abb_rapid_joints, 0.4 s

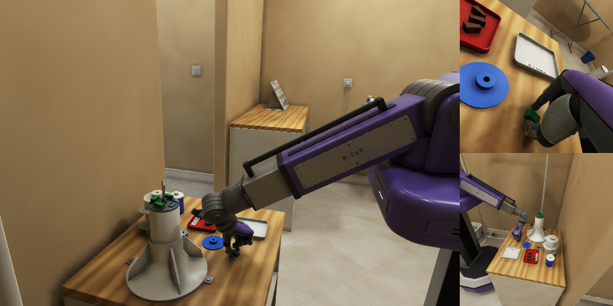R joints -10 60 82 -31 -83 133, 500 -19 15, 0 0 -100, -37 -93 0, 6, tips 15 30 122, 15 65 123, 6 36 87, -9 32 78, -18 32 70. Torso joints 700. Camera 304 723 584, 27 -91 -30, -96 -29 2
MoveAbsJ [-10.5,59.7,81.8,-30.6,-82.9,132.5], vmax, fine, tool0;
g_MoveTo 5.7;
Set_thumb [14.7,30.0,122.2];
Set_index [15.3,65.0,122.6];
Set_middle [6.4,36.4,87.0];
Set_ring [-8.8,31.7,78.3];
Set_little [-18.1,32.3,70.1];
Set_torso [699.7];

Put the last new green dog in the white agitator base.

MoveAbsJ [-10.5,59.6,81.8,-30.8,-82.6,132.6], vmax, fine, tool0;
g_MoveTo 0.9;
Set_thumb [15.2,34.5,122.2];
Set_index [15.8,61.5,122.1];
Set_ring [-8.9,31.8,77.7];
Set_little [-18.3,32.7,70.7];
